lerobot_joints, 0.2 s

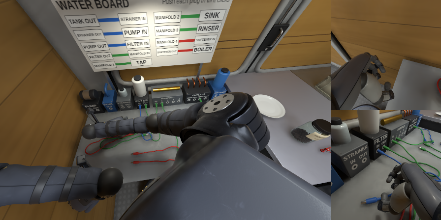R joints 40 1 -57 63 -6 -114 164, 567 -134 60, 46 -20 -87, -39 -92 1, 16, tips 17 25 106, 17 67 107, 7 44 74, -10 40 66, -21 39 59. L joints 93 2 -133 131 70 -102 -125, 340 140 162, 50 0 -87, 0 -100 0, 14, tips 18 -26 106, 17 -67 107, 6 -44 75, -10 -40 66, -21 -39 60. Torso joints 801. Base. Head -49 54. Camera 98 -55 702, 38 -44 -81, -76 -65 0
{"right_j1.pos": 40.0, "right_j2.pos": 1.1, "right_j3.pos": -57.2, "right_j4.pos": 62.7, "right_j5.pos": -5.6, "right_j6.pos": -113.8, "right_j7.pos": 163.5, "right_grip.pos": 16, "right_thumb_x.pos": 16.6, "right_thumb_y.pos": 24.8, "right_thumb_z.pos": 106.2, "right_index_x.pos": 17.3, "right_index_y.pos": 67.3, "right_index_z.pos": 107.5, "right_middle_x.pos": 6.6, "right_middle_y.pos": 43.8, "right_middle_z.pos": 74.2, "right_ring_x.pos": -9.9, "right_ring_y.pos": 39.9, "right_ring_z.pos": 66.0, "right_little_x.pos": -21.0, "right_little_y.pos": 39.3, "right_little_z.pos": 59.5, "left_j1.pos": 92.6, "left_j2.pos": 2.5, "left_j3.pos": -133.4, "left_j4.pos": 130.6, "left_j5.pos": 69.7, "left_j6.pos": -101.8, "left_j7.pos": -125.5, "left_grip.pos": 15, "left_thumb_x.pos": 17.6, "left_thumb_y.pos": -26.4, "left_thumb_z.pos": 106.4, "left_index_x.pos": 17.5, "left_index_y.pos": -67.1, "left_index_z.pos": 107.5, "left_middle_x.pos": 6.2, "left_middle_y.pos": -43.9, "left_middle_z.pos": 74.6, "left_ring_x.pos": -9.8, "left_ring_y.pos": -40.1, "left_ring_z.pos": 66.2, "left_little_x.pos": -21.0, "left_little_y.pos": -39.1, "left_little_z.pos": 59.7, "t1.pos": 800.7, "forward.pos": 0.0, "left.pos": 0.0, "turn_left.pos": 0.0, "pan.pos": -49.3, "tilt.pos": 54.3}

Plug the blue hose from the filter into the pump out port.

{"right_j1.pos": 39.9, "right_j2.pos": 1.3, "right_j3.pos": -57.3, "right_j4.pos": 62.9, "right_j5.pos": -5.7, "right_j6.pos": -113.7, "right_j7.pos": 163.4, "right_grip.pos": 14, "right_thumb_x.pos": 16.8, "right_thumb_y.pos": 26.0, "right_thumb_z.pos": 106.3, "right_index_x.pos": 17.3, "right_index_y.pos": 66.3, "right_index_z.pos": 107.3, "right_middle_x.pos": 5.6, "right_middle_y.pos": 43.8, "right_middle_z.pos": 74.2, "right_ring_x.pos": -9.9, "right_ring_y.pos": 40.4, "right_ring_z.pos": 65.6, "right_little_x.pos": -21.0, "right_little_y.pos": 38.3, "right_little_z.pos": 59.5, "left_j1.pos": 92.6, "left_j2.pos": 2.5, "left_j3.pos": -133.4, "left_j4.pos": 130.6, "left_j5.pos": 69.7, "left_j6.pos": -101.8, "left_j7.pos": -125.5, "left_grip.pos": 15, "left_thumb_x.pos": 17.6, "left_thumb_y.pos": -26.2, "left_thumb_z.pos": 106.4, "left_index_x.pos": 17.0, "left_index_y.pos": -66.8, "left_index_z.pos": 107.9, "left_middle_x.pos": 6.2, "left_middle_y.pos": -44.0, "left_middle_z.pos": 74.7, "left_ring_x.pos": -9.9, "left_ring_y.pos": -40.4, "left_ring_z.pos": 66.0, "left_little_x.pos": -20.7, "left_little_y.pos": -39.1, "left_little_z.pos": 59.8, "t1.pos": 800.8, "forward.pos": 0.0, "left.pos": 0.0, "turn_left.pos": 0.0, "pan.pos": -49.2, "tilt.pos": 54.3}
